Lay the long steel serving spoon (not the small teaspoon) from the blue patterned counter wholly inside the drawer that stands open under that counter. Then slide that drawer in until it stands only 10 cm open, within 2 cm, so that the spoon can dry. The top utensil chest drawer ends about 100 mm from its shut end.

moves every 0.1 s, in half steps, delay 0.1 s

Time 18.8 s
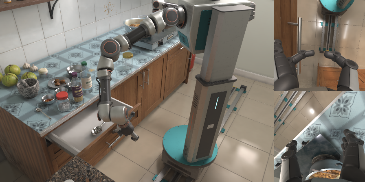C534 R537660708500600500405500469126t500425645i523574647m500574647r477574647e617611677 L489730469519594528582500443024t500521629i523401632m500480631r477401632e464621514

L415502564i500494495r500496496
L418502562r500497497
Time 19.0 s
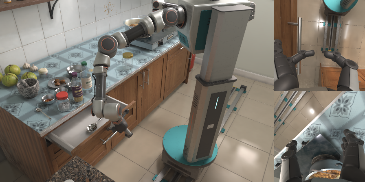C534 R537660708500600500405500469126t500425645i523574647m500574647r477574647e617611677 L480730476519594528582501442024t500521629i523401632m500480631r477401632e461617518

L418502562i500494494r500496497
L419500559i500495495
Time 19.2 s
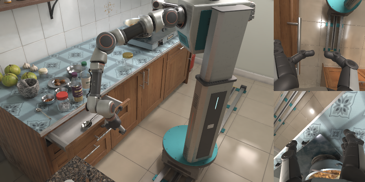C534 R537660708500600500405500469126t500425645i523574647m500574647r477574647e617611677 L471730482519594528582500443024t500521629i523400631m500480631r477400632e458613521

L423500556i500492492
L434500547i500489489r500498498
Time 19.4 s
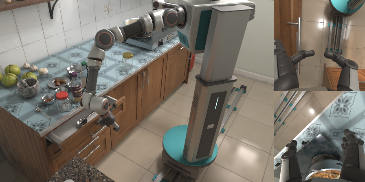C534 R537660708500600500405500469126t500425645i523574647m500574647r477574647e617611677 L463730488520594528582500443024t500521629i523400632m500480631r477400631e457611524

L451500537i500492492r500496497
L470500523
